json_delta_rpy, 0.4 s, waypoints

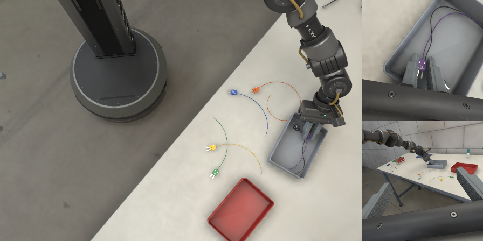R 450 -84 1195, 5 100 -7, 100 -5 0, 110. L 550 725 873, 59 -13 -80, -22 -97 0, 15. Camera 665 311 1855, -20 1 -98, 9 100 -1

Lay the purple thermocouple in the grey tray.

{"right": {"position": {"x": -0.4, "y": -1.0, "z": 0.2}, "rotation": {"roll": 0.1, "pitch": 0.0, "yaw": 0.0}}, "left": {"position": {"x": -1.0, "y": -0.7, "z": 0.8}, "rotation": {"roll": -0.2, "pitch": 0.3, "yaw": 0.0}, "grip": 0.00}}
